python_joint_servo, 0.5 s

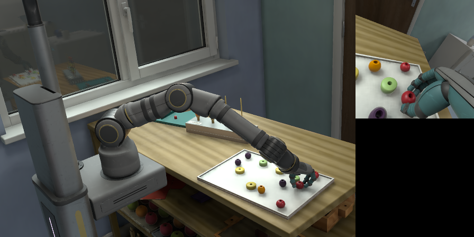R joints 47 62 -20 64 72 46 -64, 456 -440 26, 17 26 -95, 85 -53 0, 22, tips 13 20 105, 20 55 106, 6 55 106. Torso joints 528. Base. Camera -477 -1148 746, 53 76 -37, 79 -61 -12
arm.servo_j([0.822, 1.084, -0.354, 1.123, 1.262, 0.802, -1.115])
arm.gripper.move(0.022)
arm.move_thumb(0.013, 0.020, 0.105)
arm.move_index(0.020, 0.055, 0.106)
arm.move_middle(0.006, 0.055, 0.106)
torso.move(0.528)
base.move(0.000, 0.000, 0.000)

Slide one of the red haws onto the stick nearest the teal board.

arm.servo_j([0.820, 1.079, -0.358, 1.120, 1.256, 0.807, -1.104])
arm.gripper.move(0.005)
arm.move_thumb(0.014, 0.036, 0.101)
arm.move_index(0.019, 0.048, 0.103)
arm.move_middle(0.005, 0.049, 0.102)
